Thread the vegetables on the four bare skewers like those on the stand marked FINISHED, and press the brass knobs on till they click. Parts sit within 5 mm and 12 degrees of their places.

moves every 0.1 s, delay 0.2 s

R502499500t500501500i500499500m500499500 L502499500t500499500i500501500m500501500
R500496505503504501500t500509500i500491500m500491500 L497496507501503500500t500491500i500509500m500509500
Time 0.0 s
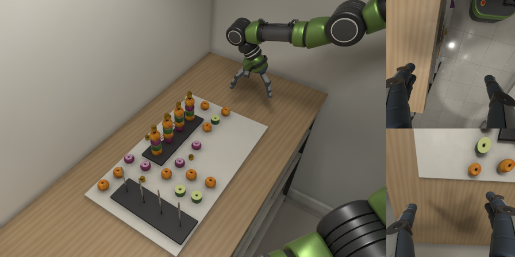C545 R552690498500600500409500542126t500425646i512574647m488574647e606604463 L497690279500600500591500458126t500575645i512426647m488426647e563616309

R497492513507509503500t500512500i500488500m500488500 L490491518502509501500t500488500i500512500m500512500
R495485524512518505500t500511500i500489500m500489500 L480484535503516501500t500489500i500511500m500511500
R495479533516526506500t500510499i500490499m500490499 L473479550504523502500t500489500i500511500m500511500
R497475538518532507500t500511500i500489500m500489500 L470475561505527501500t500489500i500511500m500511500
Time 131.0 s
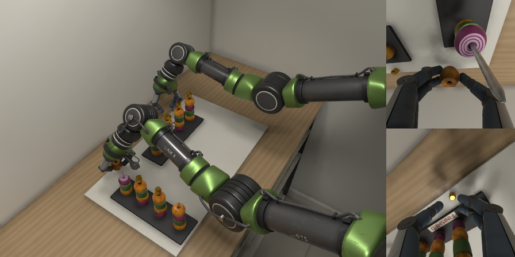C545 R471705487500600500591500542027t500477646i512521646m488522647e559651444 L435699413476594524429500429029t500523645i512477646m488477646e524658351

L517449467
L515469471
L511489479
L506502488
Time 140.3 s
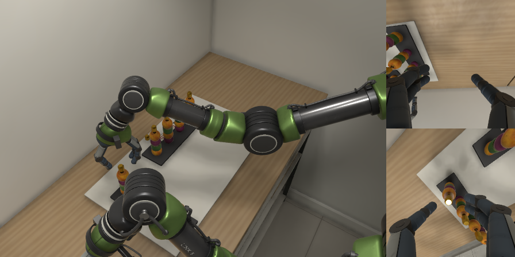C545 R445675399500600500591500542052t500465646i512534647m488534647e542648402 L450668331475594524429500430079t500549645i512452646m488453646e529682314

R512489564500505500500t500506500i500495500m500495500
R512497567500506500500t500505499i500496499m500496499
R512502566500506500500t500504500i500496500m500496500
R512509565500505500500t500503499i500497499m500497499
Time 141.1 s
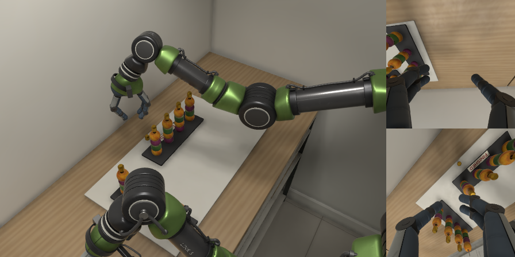C545 R449666436500600500595500532031t500476645i512524646m488524646e544644422 L450668331476594524429500430079t500549645i512452646m488453646e529682313

R507555535501503500500t500502500m500499500
R505559524t500499500m500499500
R504561515
R503554507
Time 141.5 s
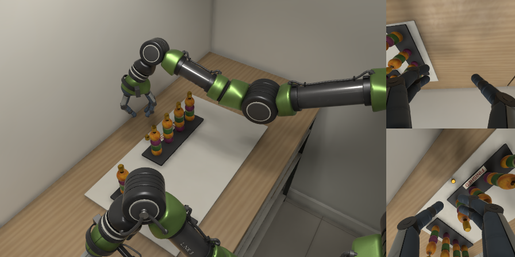C545 R452683455500600500596500527027t500478645i512522646m488522646e547647429 L450668331475594524429499430079t500549645i512452646m488453646e529682313

R503542503
R502524500
hold
hold
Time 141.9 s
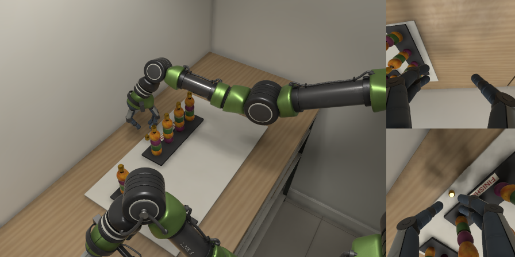C545 R452700459500600500596500526027t500477645i512522646m488522646e549649430 L450668331475594524429499430079t500549645i512452646m488453646e529682314

hold
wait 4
R501499499
hold
hold
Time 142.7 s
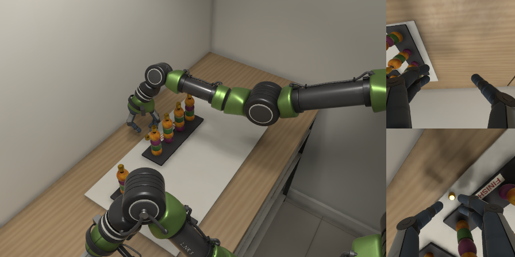C545 R452705459500600500597500526027t500477645i512522646m488522646e550650430 L450668331476594524429499430079t500549645i512452646m488453646e529682314

R502499499
hold
R502500499
R502505499
R502513499500501500500
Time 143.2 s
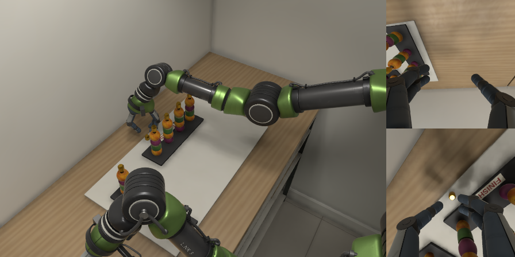C545 R452705459500600500597500526027t500477645i512522646m488522646e550650430 L450668331476594524429499430079t500549645i512452646m488453646e529682314

R502521499
R502525500t500503500i500497500m500496500
R502521500t500504500i500496500
R502513500t500504500m500496500
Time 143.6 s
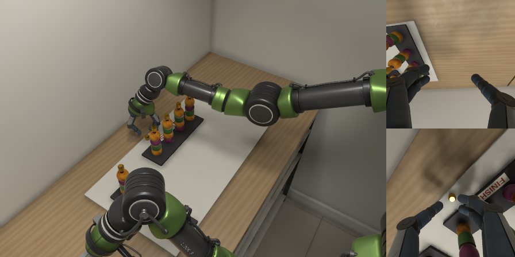C545 R452709459500600500597500525027t500477645i512522646m488522646e550650430 L450668331475594524429499430079t500549645i512452646m488453646e529682314

Rt500504500i500496500m500496500
Rt500504500i500496500m500496500
R502499499t500504500i500496500m500496500
Rt500504500i500496500m500496500
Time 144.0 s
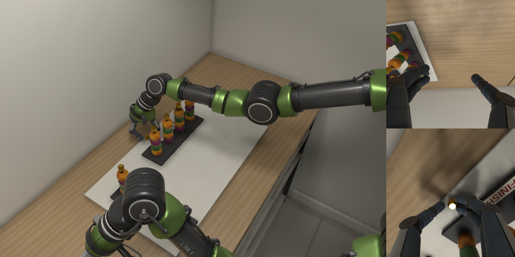C545 R452715459500600500597500525019t500481645i512518646m488517646e549649430 L450668331476594524429499430079t500549645i512452646m488453646e529682314

Rt500504500i500496500m500496500
R502498499t500504500i500496500m500495500
R502493499t500501500i500499500m500499500
R502486499t500504498i500497499m500497499
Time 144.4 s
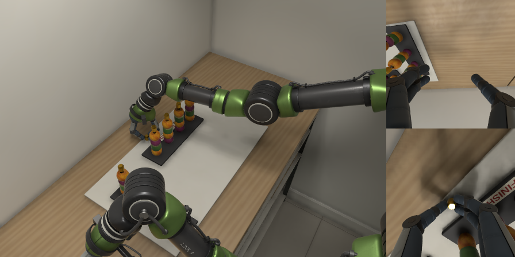C545 R452715459500600500597500525011t500485645i512514646m488513647e549649430 L450668331475594524429499430079t500549645i512452646m488453646e529682314

R502472498t500507496i500495497m500495497
R504459496500499500500t500508496i500494497m500494497
R505446491t500508497i500493497m500493497
R507440485500498500500i500494498
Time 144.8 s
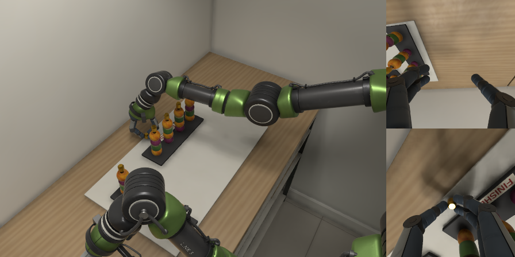C545 R452711459500600500597500525009t500487645i512513646m488513647e550650430 L450668331476594524429499430079t500549645i512452646m488453646e529682314

R509438479500498500500
R511440474500497500500
R512443469500497500500
R514448463499496499500
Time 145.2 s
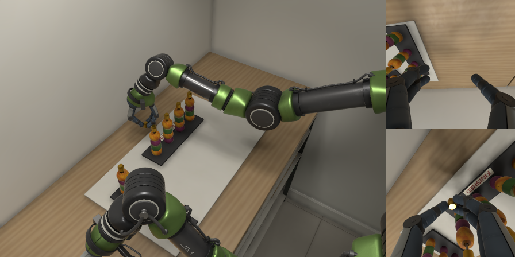C545 R454692455499600500596500527008t500487645i512513646m488512646e551653428 L450668331476594524429499430079t500549645i512452646m488453646e529682313

R517460454499495499500
R520472446499494499500
R522485441500493499500
R523492439500493499500
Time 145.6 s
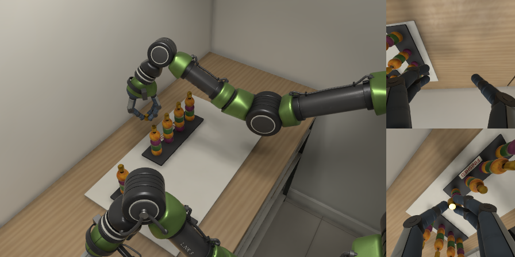C545 R458674443499600500595501531008t500487645i512513646m488512646e550655423 L450668331476594524429499430079t500549645i512452646m488453646e529682314

R523498438500493500500
R523500437499493500500
R523500437499493500500
R523499438500493499500
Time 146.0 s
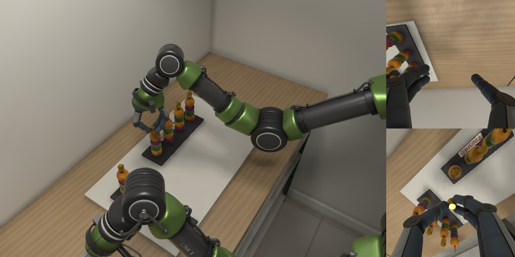C545 R466670422500600500592500539008t500487645i512513646m488512646e553662414 L450668331476594524429499430079t500549645i512452646m488453646e529682314

R523499438500493499500
R523499438500493499500
R523500438499493500500
R523500439499493500500
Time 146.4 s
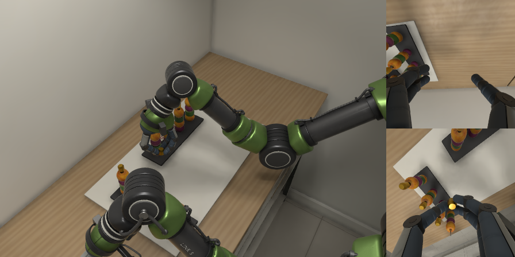C545 R473670403500600500589500545008t500487645i512513646m488512646e557669403 L450668331476594524429499430079t500549645i512452646m488453646e529682314

R523501439499493500500
R522503442500494500500
R517512457500495500500
R511519475
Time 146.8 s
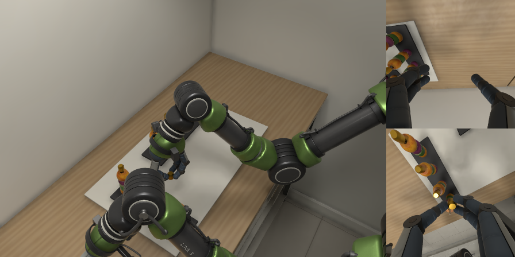C545 R482670379500600500584500554008t500487645i512513646m488512646e561673393 L450668331476594524429499430079t500549645i512452646m488453646e529682314

R505517491
hold
hold
hold
